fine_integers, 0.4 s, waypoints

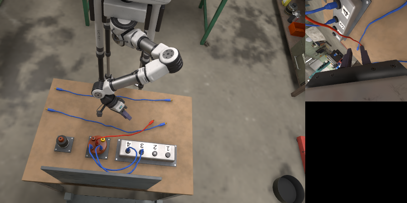R 634 80 142, 23 66 -71, -47 -56 -68, 25. Base. Camera 1092 66 1256, -45 11 -88, -7 98 16
63350,8004,14228,-22564,6926,-401,2523,0,0,0

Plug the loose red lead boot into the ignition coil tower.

59161,14993,12814,-22374,10550,5800,2523,-3,-8,-1
